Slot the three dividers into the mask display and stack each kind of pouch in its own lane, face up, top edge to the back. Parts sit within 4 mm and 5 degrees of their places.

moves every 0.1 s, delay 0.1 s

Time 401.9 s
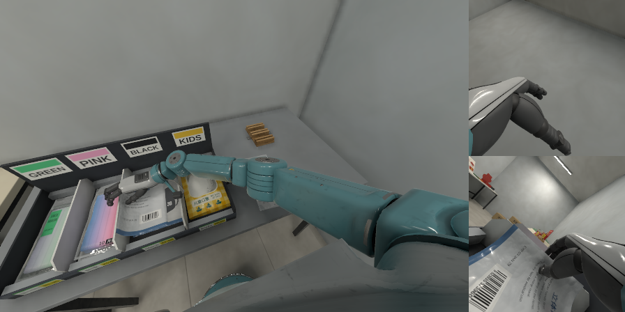C548 R412626310445581479424441471030t515544624i521589625m504589625e520584306 L418456241518475595596524489096t515512623i521394624m504394625e376513209 E480548

R499492500
R499492500
R499493499
R499494499
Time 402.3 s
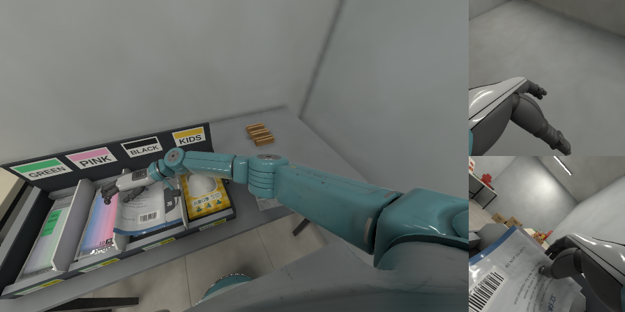C548 R411623310445581480424441471030t515544624i521589625m504589625e521583307 L418456241518475595596524489096t515512623i521394624m504394625e376513209 E480548

R499494500
hold
R500499500
hold
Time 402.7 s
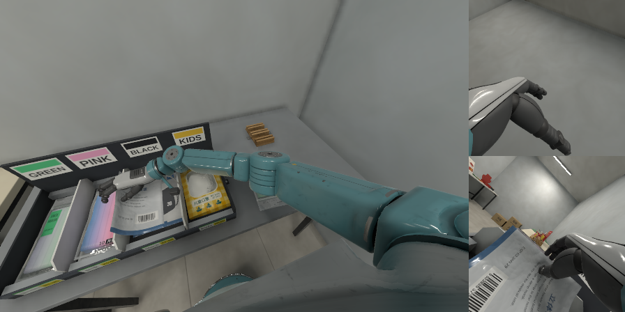C548 R411621310445581479424441471030t515544624i521589625m504589625e521582308 L418456241518475595596524489096t515512623i521394624m504394625e376513209 E480548

hold
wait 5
R500499500
R499497500
R499496500
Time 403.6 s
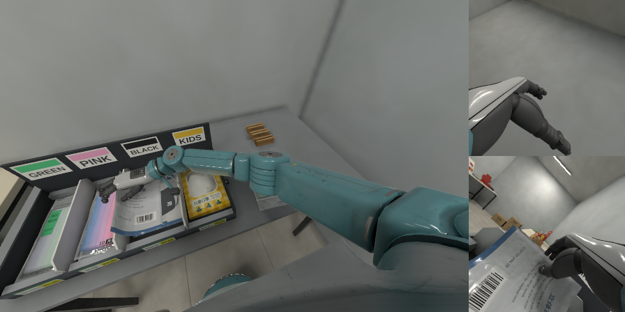C548 R411620310445581479424441471029t515545624i521589625m504589625e521581309 L418456241518475595596524489096t515512623i521394624m504394625e376513209 E480548

hold
R500499500
hold
hold
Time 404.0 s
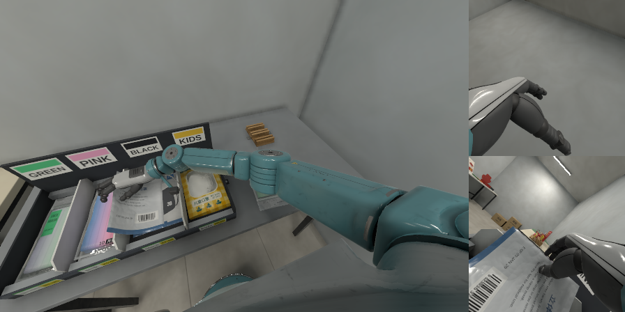C548 R411619310445581479424441471029t515546624i521589625m504589625e521581309 L418456241518475595596524489096t515512623i521394624m504394625e376513209 E480548

R500500500
Ri500496500m500496500
Ri500491500m500493500
Ri503496502m499496502
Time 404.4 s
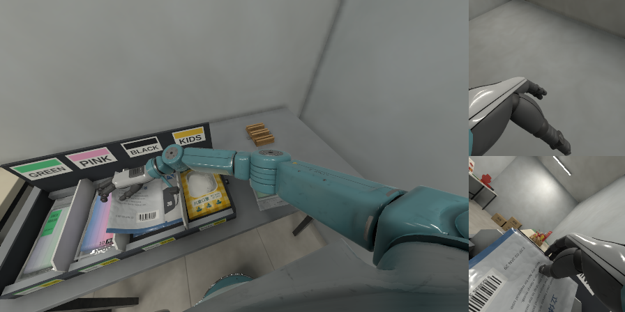C548 R411619310445581479424441471026t515546624i521587625m504587625e522581309 L418456241518475595596524489096t515512623i521394624m504394625e376513209 E480548

Ri503496502m499496502
Ri502496501m499495501
Ri500493500m500493500
Ri499493500m500493500
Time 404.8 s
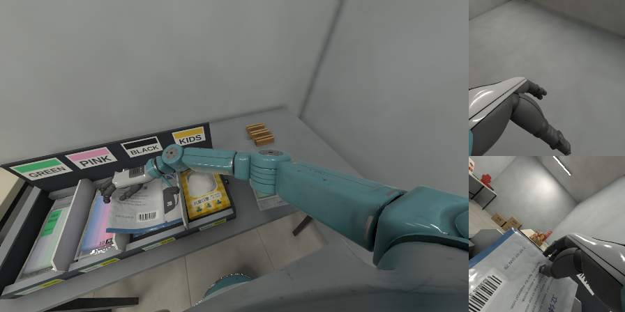C548 R411619310445581479424441471018t515546624i524579627m503580627e522581309 L418456241518475595596524489096t515512623i521394624m504394625e376513209 E480548

Ri499494500m500493500
Ri499494500m500493500
Ri499494500m500493500
Ri500494500m500493499
